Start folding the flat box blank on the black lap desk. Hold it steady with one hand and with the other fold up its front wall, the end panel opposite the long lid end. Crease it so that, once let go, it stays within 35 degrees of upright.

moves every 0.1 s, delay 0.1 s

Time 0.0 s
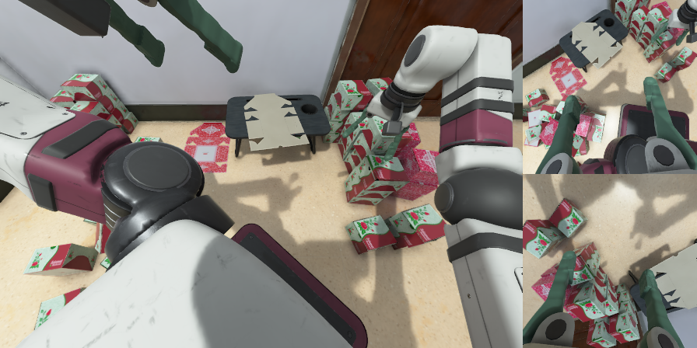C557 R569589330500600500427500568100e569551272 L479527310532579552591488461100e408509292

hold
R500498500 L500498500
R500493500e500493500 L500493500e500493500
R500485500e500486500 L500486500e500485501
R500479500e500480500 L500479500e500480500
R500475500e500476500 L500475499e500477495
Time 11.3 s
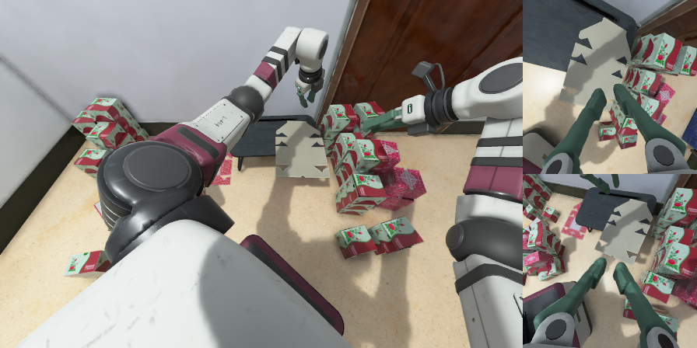C557 R571581340462578550592534517014e582569262 L544602397519594529578468554014e490566342

R500510499e500511500 L500510500e500511500
R500514500e500516500 L500515500e500516500
R500518500e500519500 L500518500e500519500
R500523500e500522499 L500522500e500522500
R500527500e499525499 L500526500e500525499
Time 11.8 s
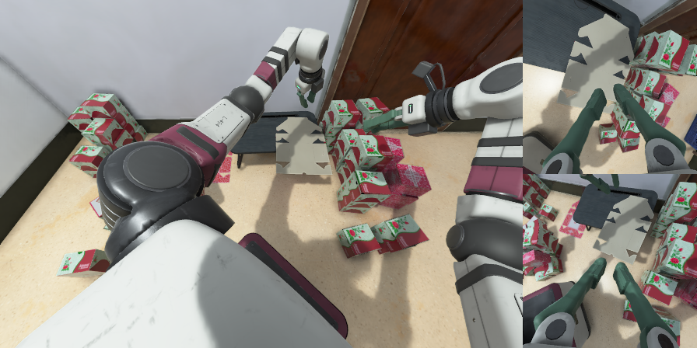C557 R571581340462578550592534517014e582568262 L544602397519594529578468554014e490565341

R500527500e499525499 L500527500e500525499
R500523500e500523499 L500523500e500523499
R499521500e500522500 L500522500e500522500
R499521500e500522500 L500521500e500522500
R500521500e500522500 L500521500e500522500
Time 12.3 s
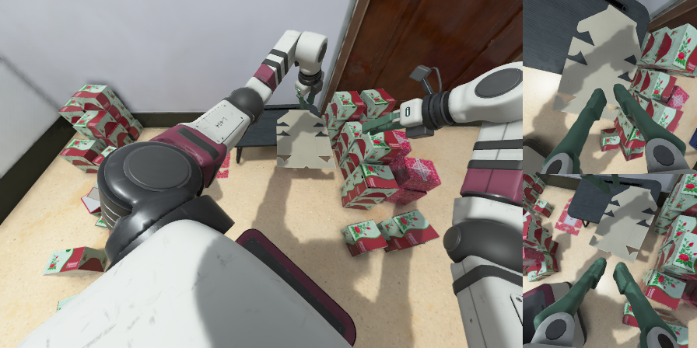C557 R571583340462578550592534517014e582569261 L544604397519594529578468554014e490565341

R500521500e500521500 L500521500e500522500
R500521500e500521500 L500521500e500522500
R500523500e500523499 L500523500e500523499
R500523500e500523499 L500523499e500523500
R500521500e500521500 L500521499e500522500
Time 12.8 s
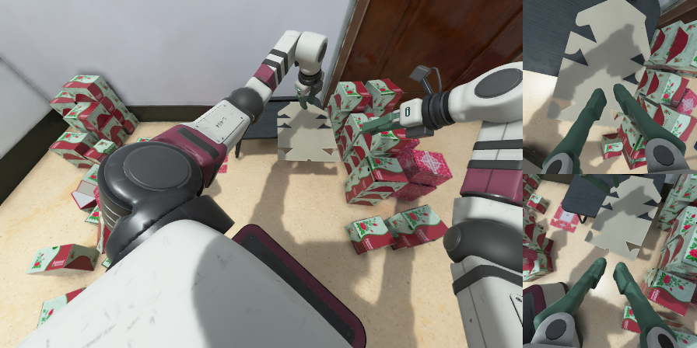C557 R571583340462578550592534517014e582569261 L544604397519594529578468554014e490565341

R500519500e500521500 L500519500e500521500
R500520500e500521500 L500521500e500521500
R500521500e500522499 L500521500e500521500
R500522500e500522499 L500522500e500522500
R500521500e500522500 L500521500e500521500
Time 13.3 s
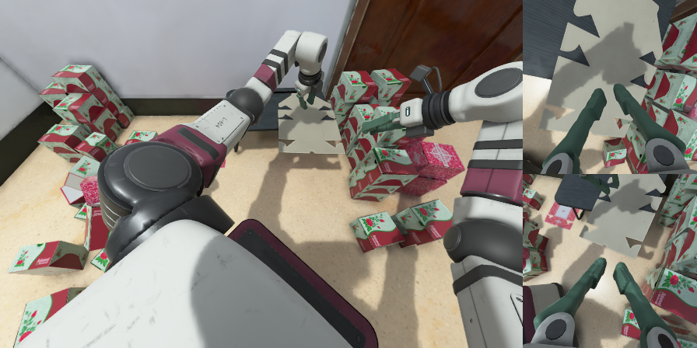C557 R571583340462578550592534517014e582569261 L544604397519594529578468554014e490565341

R500520500e500521500 L500520500e500521500
R500518500e501520500 L500518500e500520500
R500515499e501517500 L500514500e501518500
R500510499e501512500 L500509500e500512500
R500505500 L500504500
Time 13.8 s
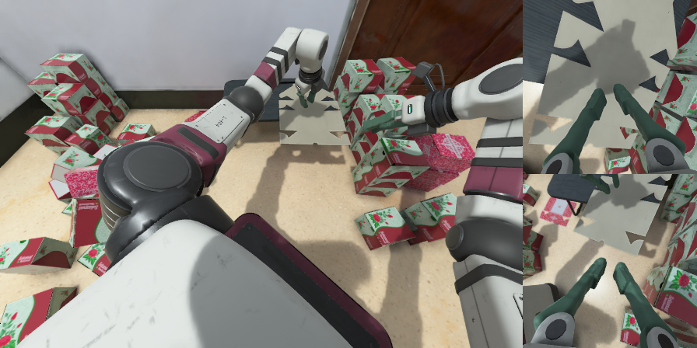C557 R571581339462578550592534517014e582568262 L544602397519594529578468554014e490565341

R500501500
L500501500
hold
hold
L503513505
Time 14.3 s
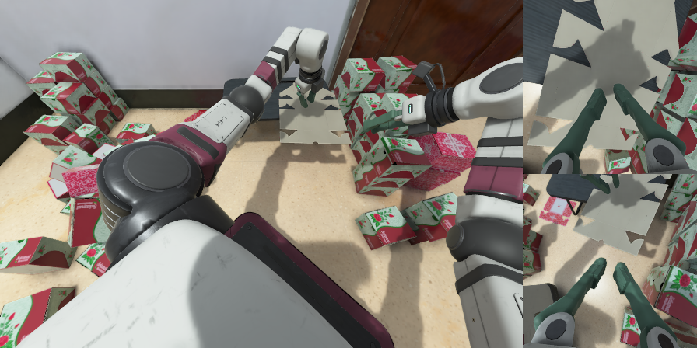C557 R571581340462578550592534517014e582569262 L544602397519594529578468554014e490566342

L505525509500499501500
L504525508
L501516506
L500511503
L500508501
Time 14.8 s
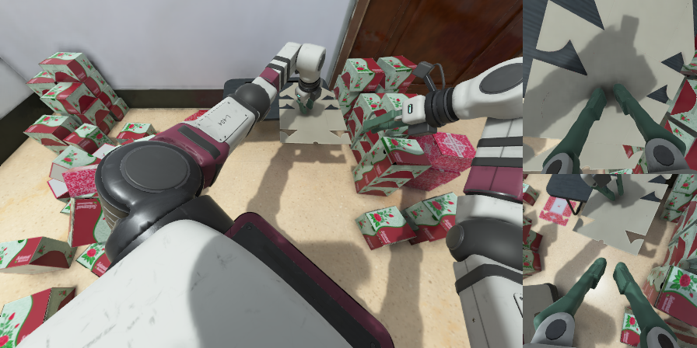C557 R571581339462578550592534517014e582569262 L545612400518594529578469554014e494564341

hold
L500504500
L500504500500500500500
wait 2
R497511503
R494523506500501500500
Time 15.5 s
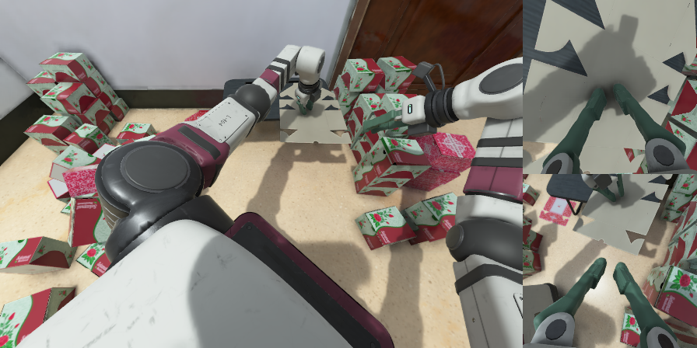C557 R571581340462578550592534517014e582569262 L545613401518594529578468554014e494564341

R490535508499502499500
R487541509
R483543511501501498500
R482541513502501497500
R484534518506501496500
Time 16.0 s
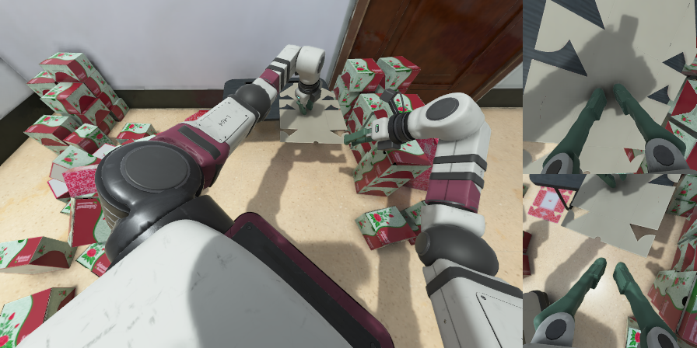C557 R565600344464578551593533515014e575579262 L545613401518594529578468554014e494564341

R487528523510501496500
R491533522507501497500
R495538517502500499500
R498531510499500500500
R498517508499501501500
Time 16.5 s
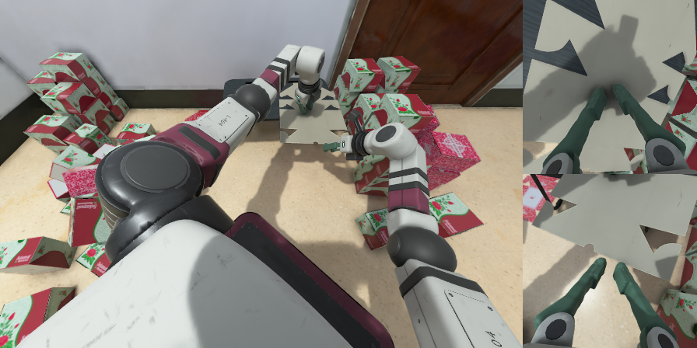C557 R559619354469575558595526517014e567582263 L545613401518594530578468554013e494564341

R499498511
R500481515501501499500
R500474517503502497500
R499477517504502497500
R499478519506502497500
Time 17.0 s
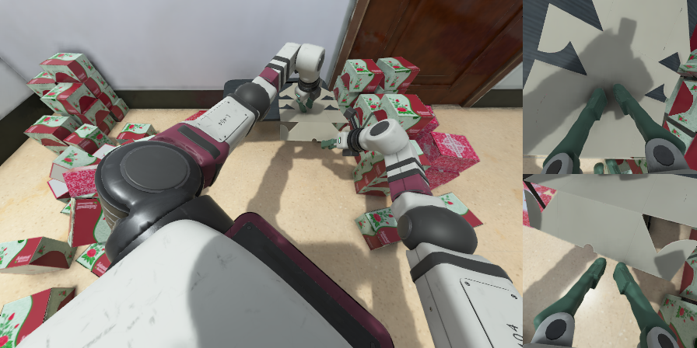C557 R559618360471576559596525515014e567571269 L545611402519593531578467554013e494563341

R497475522508503496500
R492477521509503496500 L501517492
R488481520510502496500
R485486522511501496500
R484488526513502495500 L505521486
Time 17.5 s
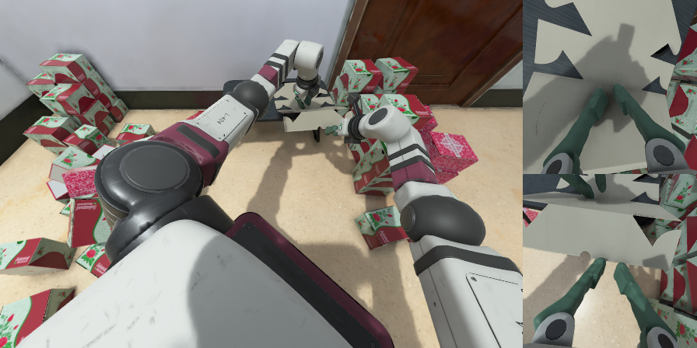C557 R562608368483571568598516508016e566567271 L543609405518592534577466553011e493563342

R484492528515504495500
R505506499498502499500 L500505501499500500503
R498506495495498502500 L502506499499500500503
L502506499500499499497
L504501497499500499500
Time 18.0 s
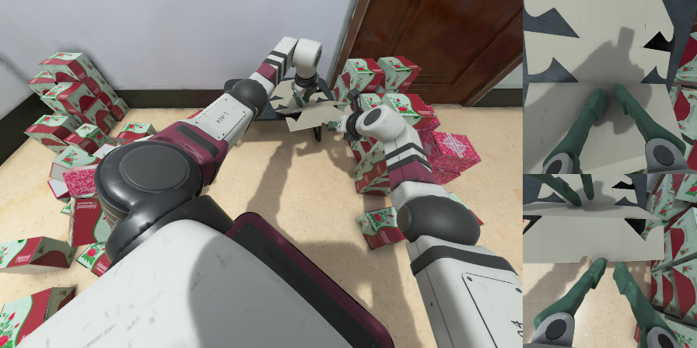C557 R563607371490567574599510505014e564566271 L542609406516592536578466552014e492562342

hold
L502499500499500500522
R501500497501500501500 L501499501501504502500
R500501493501498503500 L501497501503511504500
R498504486500496505500 L498497502504517507500
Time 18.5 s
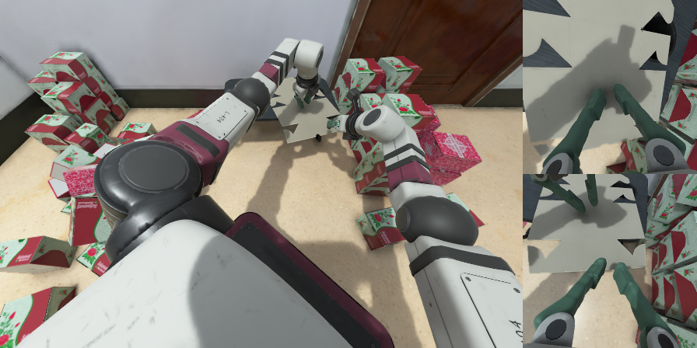C557 R563606371489565575599511505014e565569270 L543609406517592536579466551013e494561341

R496504479501494506500 L494497505506522510500
R495504473502493506500 L492499506507526512500
R496503469501493506500 L491501504506526513500
R496503466501493505500 L492502504506526513500
R496504464501494503500 L493502505506526513500
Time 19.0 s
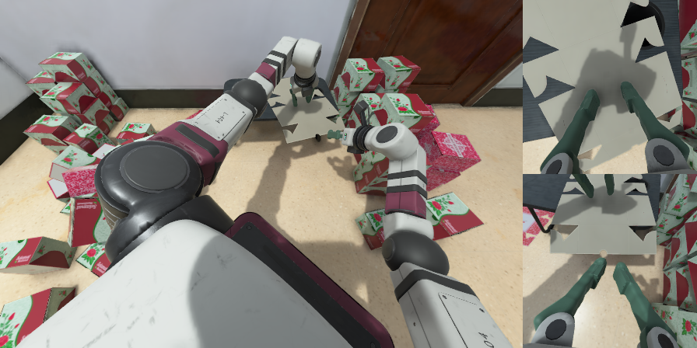C557 R562608359475562574597521515014e566587260 L540608408515591538598480510036e492562342

R497504467501495502500 L495502505505523512500
R498502474500496501500 L497501504504518509500
R498501484 L499504502503511505500
R499501494 L500510501502505502500
L500512500
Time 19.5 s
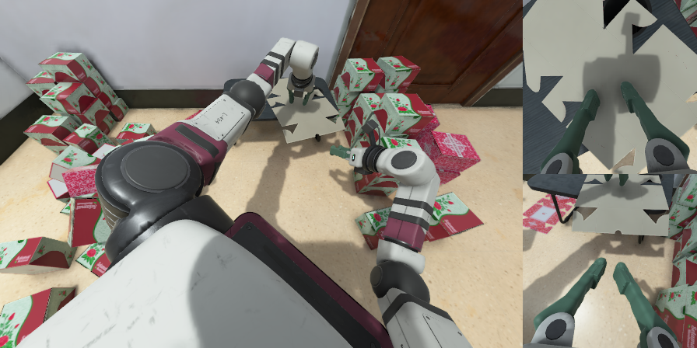C557 R560609344468560573595523523014e563600250 L538609410513590541596499473036e491563342

R500500500 L500508500
L501504500
hold
L501503498499501500500
L503503495498504500500
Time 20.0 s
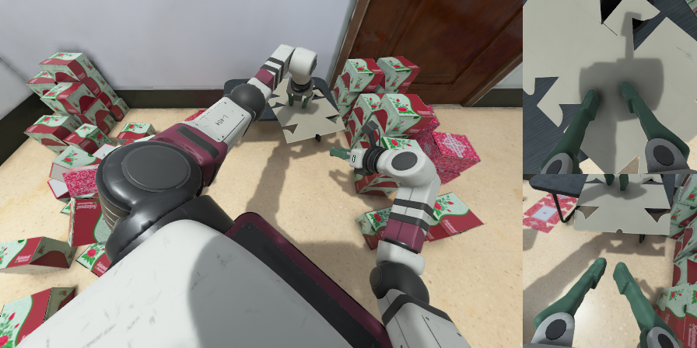C557 R560610344468560573595523523014e564600250 L538613411513590542596500471036e491564342

L505503492498507501500
L507503489497509501500
L508503487497510501500
L508503487497511501500
L509503486497511501500
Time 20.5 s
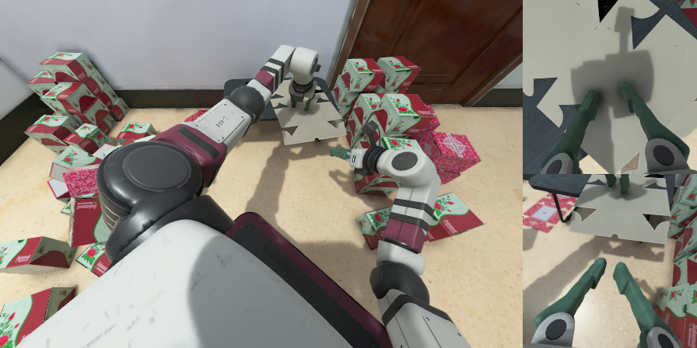C557 R560610344468560573595523523014e564600250 L541613406517591537591500458036e491566341

L509503486497511501500
L508503487497510501500
L506503489497508501500
L504503493498505501500
hold
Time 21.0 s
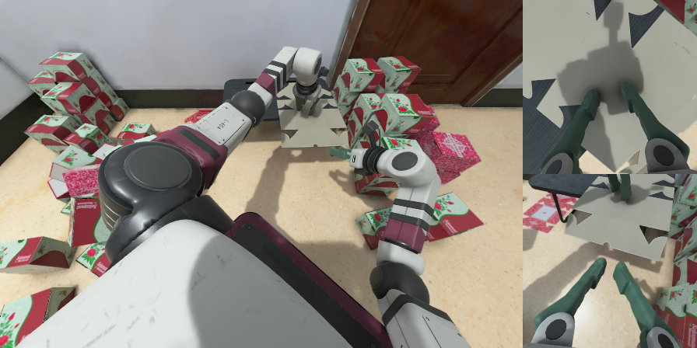C557 R560610344468560573595523523014e564600250 L545613400521593530581500442036e491568341

L500503498
hold
hold
R500502501501499500500
R499514505502497500500
